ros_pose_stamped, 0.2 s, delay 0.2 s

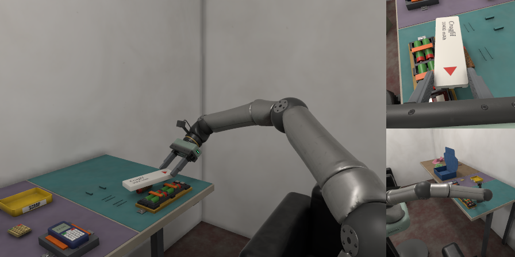R 658 -203 68, 21 76 -61, 97 -26 2, 55. Base. Camera 60 512 436, 55 -80 -23, -82 -57 0
pose: {position: {x: 0.6576, y: -0.2031, z: 0.0681}, orientation: {x: -0.709, y: -0.551, z: -0.354, w: 0.263}}
gripper: {position: 0.0547}
base: {forward: 0.0000, left: 0.0000, turn_left: 0.000}

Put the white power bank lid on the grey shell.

pose: {position: {x: 0.6199, y: -0.2168, z: 0.0668}, orientation: {x: -0.634, y: -0.635, z: -0.312, w: 0.312}}
gripper: {position: 0.0449}
